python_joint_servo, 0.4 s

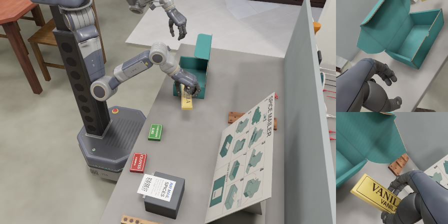R joints 39 32 -40 101 23 -86 -5, 531 -234 119, 2 -7 -100, 97 23 0, 40, tips 15 19 124, 24 74 125, 7 74 125, -10 43 56, -22 42 51. L joints 82 41 -87 130 43 -84 9, 383 187 137, 0 0 -100, -91 42 0, 31, tips 15 -24 124, 23 -70 125, 6 -70 125, -10 -41 66, -22 -39 60. Torso joints 587. Base. Camera 698 -1132 942, -19 67 -72, 97 26 -1
right.servo_j([0.687, 0.557, -0.701, 1.761, 0.400, -1.506, -0.085])
right.gripper.move(0.040)
right.move_thumb(0.015, 0.019, 0.124)
right.move_index(0.024, 0.074, 0.125)
right.move_middle(0.007, 0.074, 0.125)
right.move_ring(-0.010, 0.043, 0.056)
right.move_little(-0.022, 0.042, 0.051)
left.servo_j([1.425, 0.714, -1.522, 2.268, 0.752, -1.468, 0.157])
left.gripper.move(0.031)
left.move_thumb(0.015, -0.024, 0.124)
left.move_index(0.023, -0.070, 0.125)
left.move_middle(0.006, -0.070, 0.125)
left.move_ring(-0.010, -0.041, 0.066)
left.move_little(-0.022, -0.039, 0.060)
torso.move(0.587)
base.move(0.000, 0.000, 0.000)

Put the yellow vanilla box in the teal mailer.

right.servo_j([0.443, 0.559, -0.811, 1.817, 0.190, -1.579, 0.297])
right.gripper.move(0.025)
right.move_thumb(0.015, 0.029, 0.123)
right.move_index(0.023, 0.069, 0.125)
right.move_middle(0.006, 0.069, 0.124)
left.servo_j([1.427, 0.713, -1.524, 2.268, 0.752, -1.466, 0.156])
left.move_index(0.024, -0.071, 0.125)
left.move_middle(0.006, -0.070, 0.126)
left.move_ring(-0.009, -0.041, 0.066)
left.move_little(-0.021, -0.039, 0.060)
